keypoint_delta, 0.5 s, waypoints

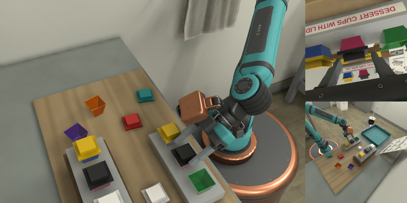R 98 664 471, -72 60 -35, 44 0 -90, 68. Camera 755, 1 71 70, 100 -1 0

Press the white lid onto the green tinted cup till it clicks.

R472469494504500466528500481
